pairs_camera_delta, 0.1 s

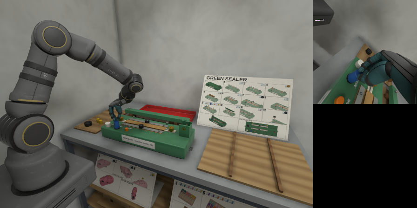R -194 71 765, -3 93 36, -88 -19 42, 4, tips 13 30 104, 20 46 105, 5 46 104. Base. Camera 437, -3 -94 -34

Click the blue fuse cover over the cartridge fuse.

position x=-1 y=-1 z=+0 rotation rx=-0.4 ry=-0.1 rz=+0.0 grip=-4 thumb thumb_x=+0 thumb_y=+5 thumb_z=-1 index index_x=+0 index_y=-1 index_z=+0 middle middle_x=+0 middle_y=+0 middle_z=+0 | base forward=+0 left=+0 turn_left=+0.0
